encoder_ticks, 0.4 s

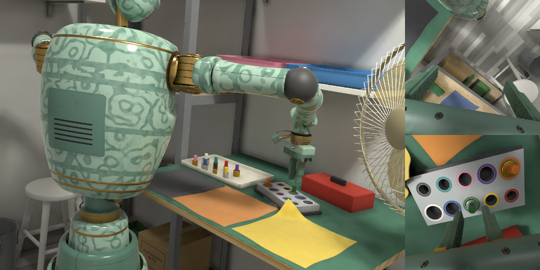R joints 84 103 -100 109 -116 76 -145, 308 -549 86, 1 1 -100, 76 65 2, 31. L joints 108 49 -91 138 132 -108 124, 341 169 232, 0 0 -100, 0 100 0, 110. Torso joints 281. Base. Camera -1096 -669 519, 93 30 -22, 33 -94 8
3007,3215,915,3283,731,2916,393,31,3276,2601,1008,3615,3549,815,3457,110,281,0,0,2048

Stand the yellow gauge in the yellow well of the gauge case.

2995,3175,950,3358,684,2953,461,31,3276,2602,1008,3615,3549,815,3457,110,281,0,0,2048
